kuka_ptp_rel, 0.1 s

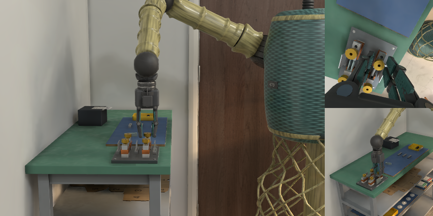R joints 119 19 49 103 -65 -57 -7, 714 -1 77, 0 0 -100, -96 29 0, 33. Torso joints 636. Camera 1219 1398 394, -37 -92 -16, -93 37 0

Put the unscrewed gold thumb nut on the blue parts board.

PTP_REL {A1 1.38, A2 -1.00, A3 -1.79, A4 0.29, A5 1.71, A6 1.75, A7 11.00}
